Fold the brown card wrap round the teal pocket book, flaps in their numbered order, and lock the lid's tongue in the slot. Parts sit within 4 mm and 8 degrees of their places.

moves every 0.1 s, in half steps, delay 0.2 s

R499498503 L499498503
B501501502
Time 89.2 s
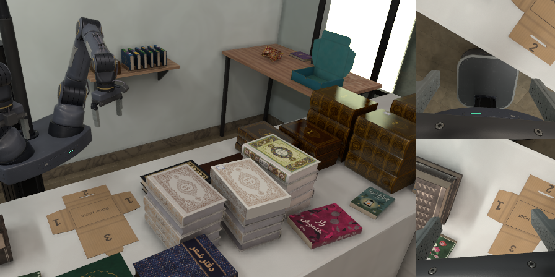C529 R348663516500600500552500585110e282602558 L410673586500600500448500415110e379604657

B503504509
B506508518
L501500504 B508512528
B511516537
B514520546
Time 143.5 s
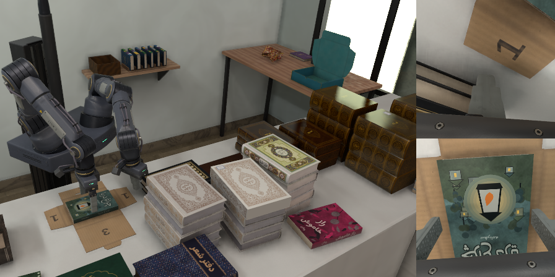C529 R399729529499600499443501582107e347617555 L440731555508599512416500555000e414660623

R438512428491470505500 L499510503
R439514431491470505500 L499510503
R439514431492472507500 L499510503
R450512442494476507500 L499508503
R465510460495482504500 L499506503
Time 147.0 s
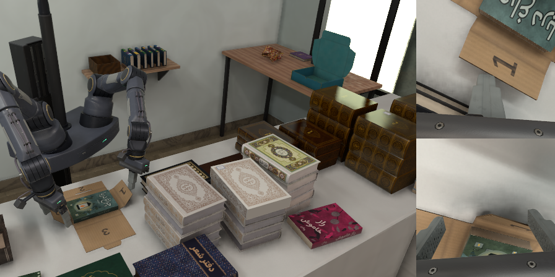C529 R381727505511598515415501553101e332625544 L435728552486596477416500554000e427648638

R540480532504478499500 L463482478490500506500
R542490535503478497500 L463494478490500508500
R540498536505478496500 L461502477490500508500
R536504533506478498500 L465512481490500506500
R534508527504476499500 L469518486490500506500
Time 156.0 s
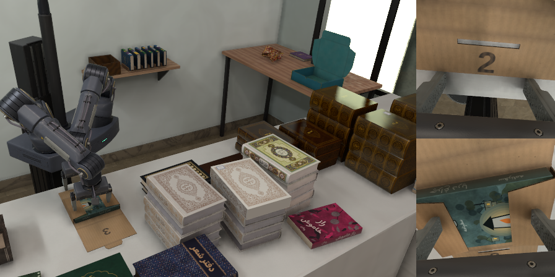C529 R403731529484594530411500454110e350637538 L380738566488598518416500446095e391642623

L501492502
L496496506
L495500508
L496504506
L501506502
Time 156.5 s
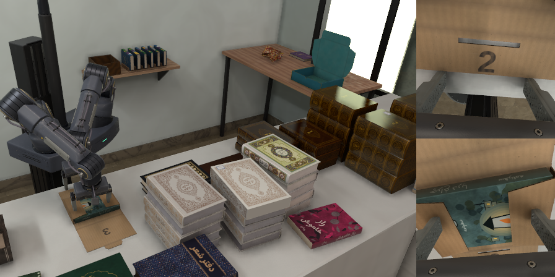C529 R403731529484594530411500455110e350637538 L380737566489598518416500446095e391641624

L504504494
L506498493495500498500
L506494493488500492500
L505488496482500488500
L505480496480500486500
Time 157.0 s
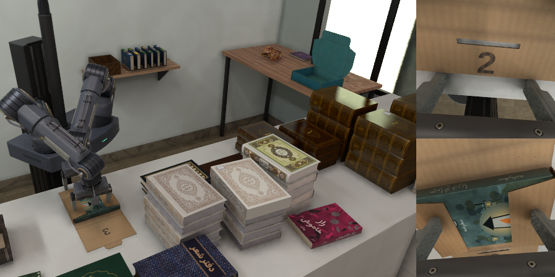C529 R403731529484594530411500455110e350637538 L380738566489598517416500446095e391641624

L506472493480500486500
L509464490480500486500
L511462485480500486500
L514460482480500488500
L518462476480500488500
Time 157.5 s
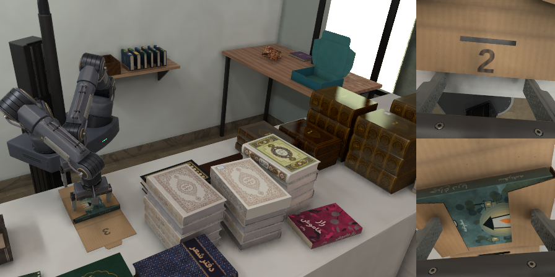C529 R403732529485594530411500455110e350637538 L381733565499600502416500446095e387631629

L521464470480500486500
L524470467477500485500
L523478465480500486500
L526488462480500486500
L527500459480500486500
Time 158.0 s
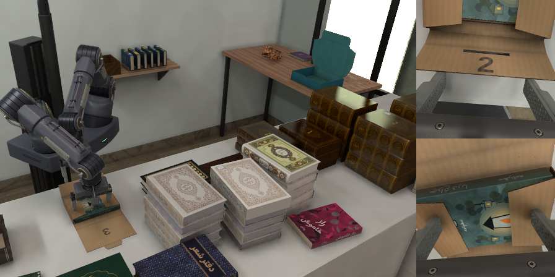C529 R403732529484594530411500455110e350637538 L385724559510598485416500446095e383625634

L525514465480500486500
L519524471478500487500
L511532483480500486500
L504534494480498486500
L501526497483500489500
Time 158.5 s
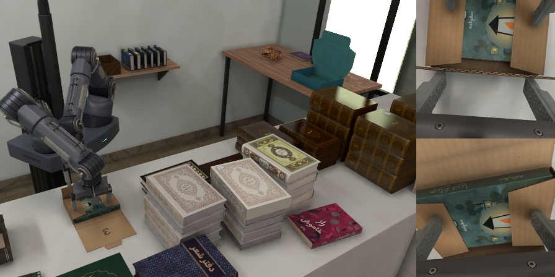C529 R403732529484594530411500455110e350637538 L391725550520593469416500446095e378626632

L506514493
L510508492
R494510507502500499500 L510506494
L509506495
L507508495
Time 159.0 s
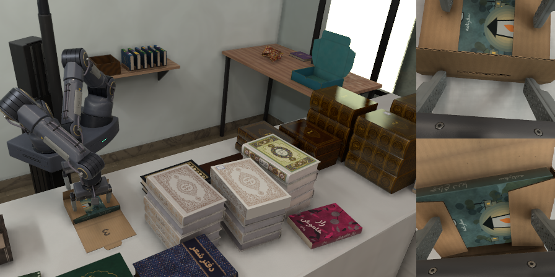C529 R403731529485594530411500454110e350637538 L392731548526587458415500447095e370628631

L509508495
hold
L509508496
hold
hold
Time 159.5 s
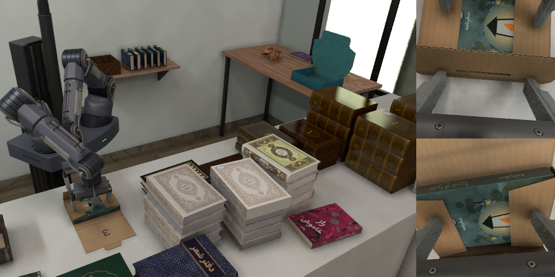C529 R403731529485594529412500453110e350637538 L392731547526587457415500447095e370629631

L503500503500498500500
L502492510500500500500
L498488511
L497488510
L501492502
L506496493
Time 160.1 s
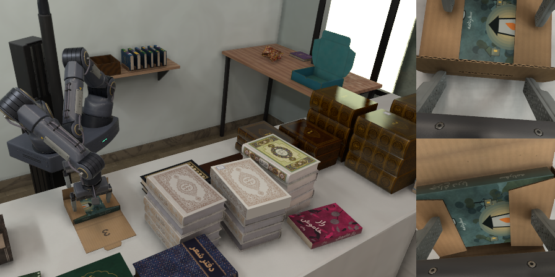C529 R403732529484594529412500453110e350636538 L392730549526587457415499447095e370627632

L508500488
L508504488
L508508488
L509510490499500498500
L506512493
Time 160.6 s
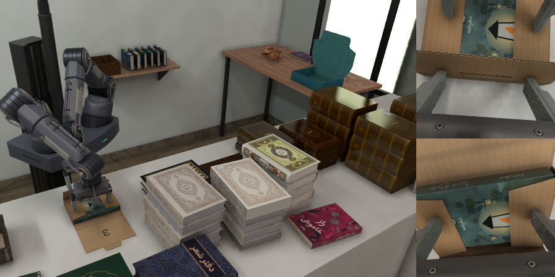C529 R403732529485594529412500453110e350636538 L393730547526587457415499447095e371628631

L503510497
L502510499
L502510499
hold
hold
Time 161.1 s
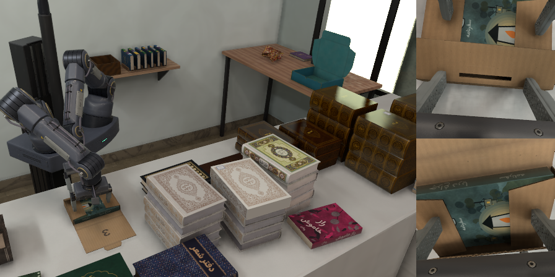C529 R403732529485594529412500453110e350636538 L393731546526586457415500447095e371629630

R502492495499508498500 L502510499
R509476486495512498500 L502512499
R509476486e486500497
R504486494497504499500e482512488
R499498498499502498460e481518484
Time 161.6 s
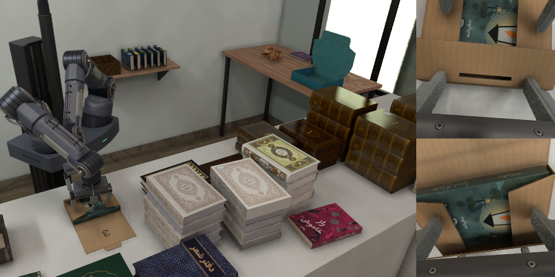C529 R404729527487595527410500457110e349636539 L394731545527586456415500447095e371630630

R514490480493506498460e496514489
R534480448486512497460
R555478425481518495500
R559490415476520494460
R561502414476520494460
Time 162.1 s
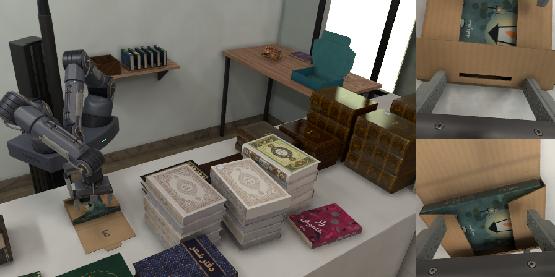C529 R409726519490597522407499463091e348639536 L394731545527586456415500447095e371629630

R560506412476520494460
R560506412476520494460
R560504412476520494460
R558506413476520494466
R556508418479518495500
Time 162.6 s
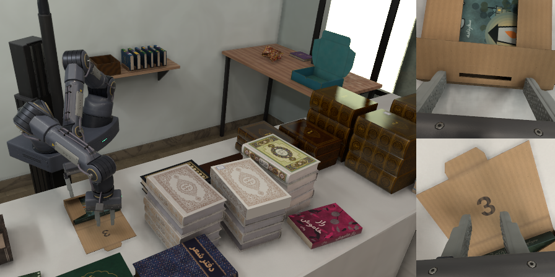C529 R425726496497600504402498481027e361648536 L394731545527586456415500447095e371629630

R546514431481516495500
R532526455483514496500
R516528475486510497500
R507518491
hold
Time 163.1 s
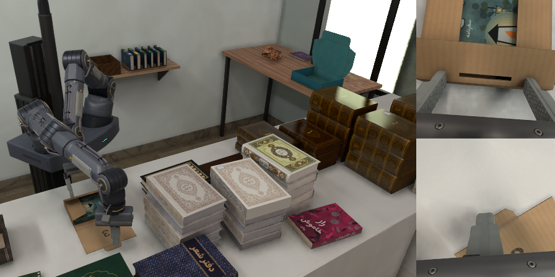C529 R436731479500599488400500496000e377664538 L394731545527586456415500447095e371629630

hold
hold
R497512503
R495526504
R493530505e487512490
R496522506
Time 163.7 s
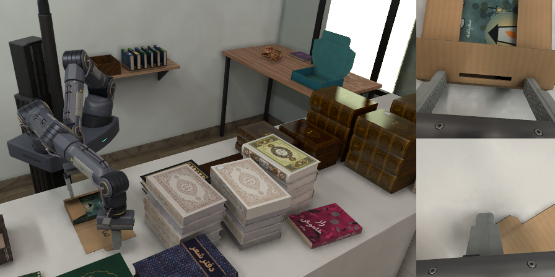C529 R436734479500599486400500497000e378666539 L394731545527586456415500447095e371629630

R495510510 L501512504
R494502513
R494496511
R497494508 L501512502
R496490506
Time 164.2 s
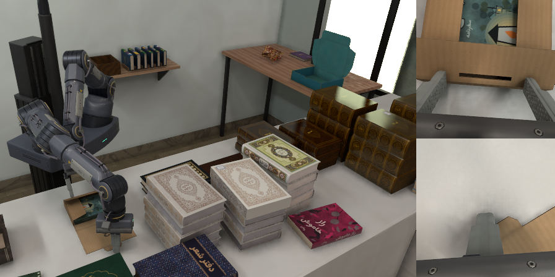C529 R435738480501599486400500497000e375666537 L394731545527586456415500447095e371630630

R498488505 L501512504
R501492502
R503498497 L500512504
R503504497
R500510500
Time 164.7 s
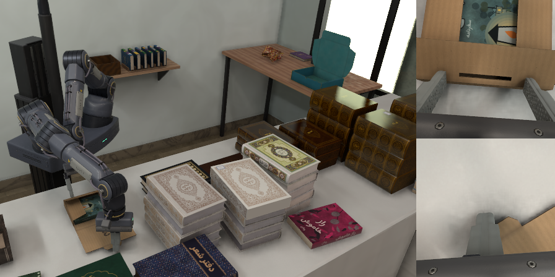C529 R435737480501599486400500497000e374665537 L394731545527586456415500447095e371629630

R496508506
R494502511 L501512502
R494492511 L503512501
R494486511
R494480513
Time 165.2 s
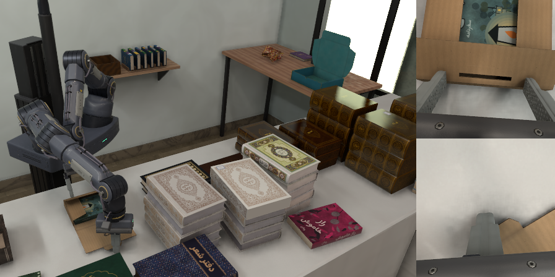C529 R435738480501599486400500497000e375666537 L394731545527586456415500447095e371630630

R491478516
R488478520507500502500
R486484525516500502500 L501512504
R487494522520500501500
R488506520522500500500 L500512504
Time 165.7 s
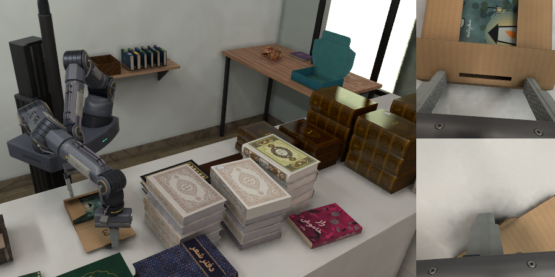C529 R434733482501599488400500497000e372661536 L394731545527586457415500447095e371630630

R491514516515500501500
R491516514
R491514514
R491512514
R492512514
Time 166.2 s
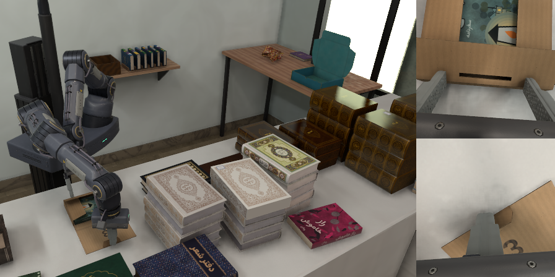C529 R431735486501600500400501497000e372664535 L394731545527586456415500447095e371629630

R492508512
hold
hold
R503494497
R508486488
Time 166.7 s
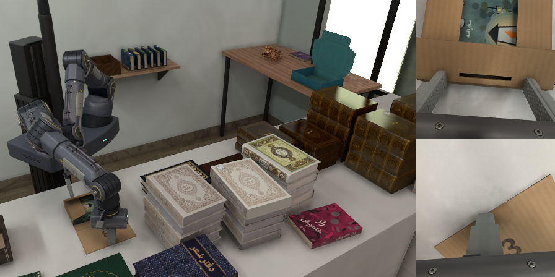C529 R430737488501600499400501497000e369661534 L394731545527586456415500447095e371630630

R515486477496500501500
R518494474494500500500
R512498482
R504498494
hold
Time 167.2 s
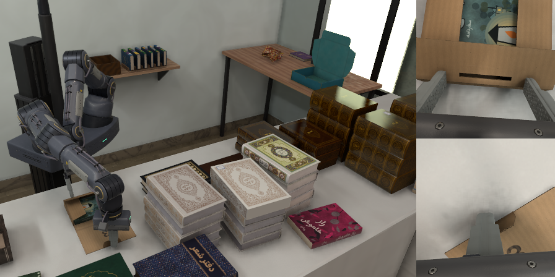C529 R433736483500600498400500497000e374667536 L394731545527586456415500447095e371630630

hold
hold
hold
hold
R499506503
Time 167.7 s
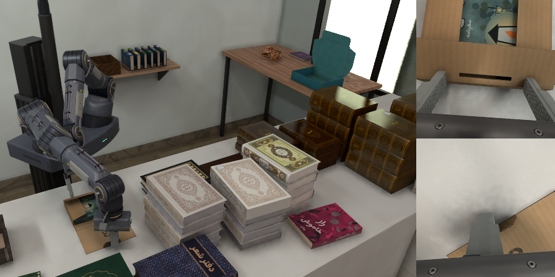C529 R433736483500600497400500497000e376668537 L394731545527586456415500447095e371630630

R499512503
R497514503
R497510503500502500500
R495504508
R494500511 L501512504
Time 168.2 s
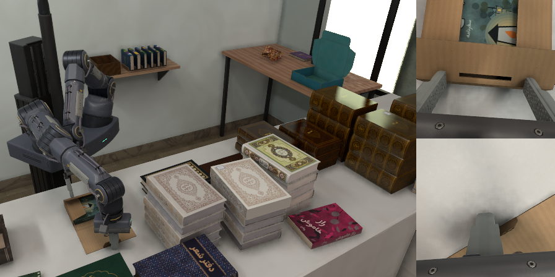C529 R433738483500600497400500497000e376669537 L394731545527586456415500447095e371630630

R494498511
R496494506
R499490503
R499488503
R501492497 L500512504
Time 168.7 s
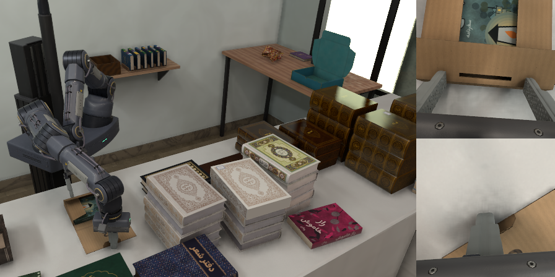C529 R432738484500600497400500498000e373666536 L394731545527586456415500447095e371630630

R504496494
R502506495
R500510500
R496508506
R495498510 L501512504
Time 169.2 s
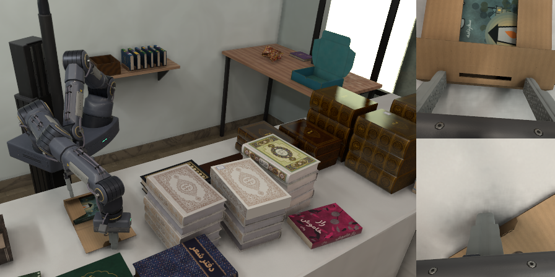C529 R433738483500600498400500498000e375668537 L394731545527586456415500447095e371630630

R494490511503500501500
R497476508
R495456508
R492438514504500499500
R488428520509500501500 L500512504
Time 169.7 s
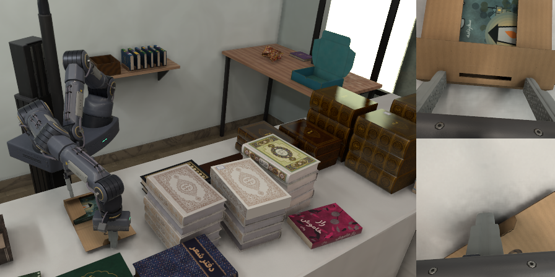C529 R432735484500600498400500498000e374666536 L394731545527586456415500447095e371630630

R484426525513500501500
R479426534515500501500
R474424544517500500500
R469430553517500500500
R464438561517500500500
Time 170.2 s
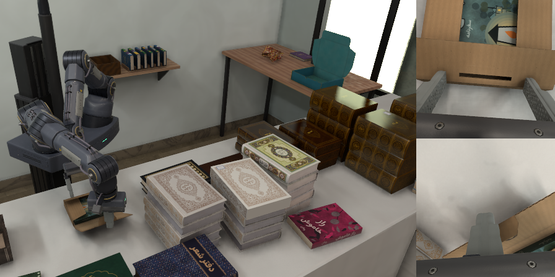C529 R429718490500600508400500498000e370657537 L394731545527586456415500447095e371630630

R458448570518498502500e440448500
R454458576518498502500
R453478578516500502500
R455494578515500501500
R460512569517500500500
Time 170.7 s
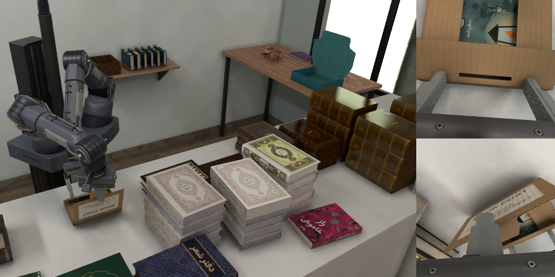C529 R419704507500597523400500497000e356642537 L394731545527586456415500447095e371630630

R462524558517500500500
R465534554
R465534554
R466536556
R467540554
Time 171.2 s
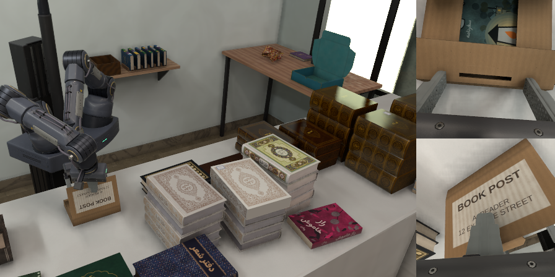C529 R409709523500594533400500497000e343634538 L394731545527586456415500447095e371630630

R474542542501500502500
R479542534
R484542525
R488538520
R494528511
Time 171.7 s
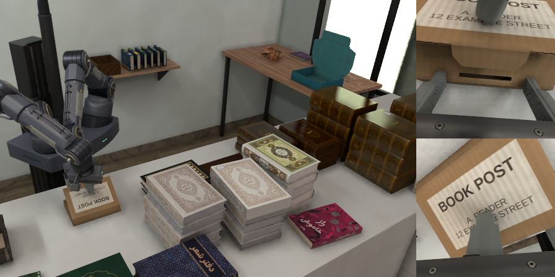C529 R402720534499594534400500497000e337631540 L394731545527586456415500447095e371630630

R497518503
R499512498
R503508497
R501506497
hold
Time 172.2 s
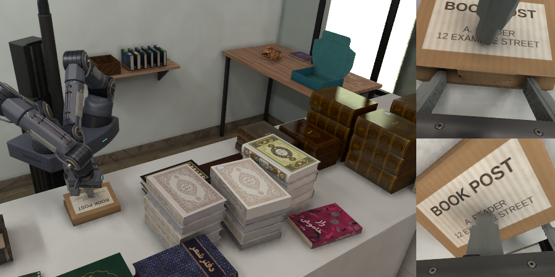C529 R401726535499594534400500497000e337632539 L394731545527586456415500447095e371630630

hold
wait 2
R501502497
R499506498
R500508500
R499508503
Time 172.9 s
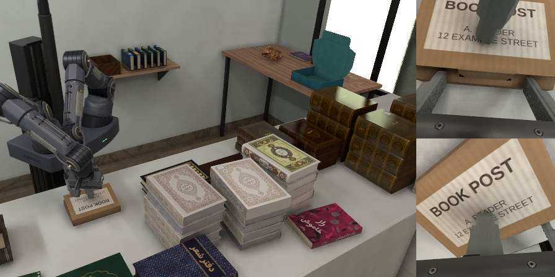C529 R401726535499594534400500497000e338633538 L394731545527586456415500447095e371630630

hold
R497504503
hold
hold
hold
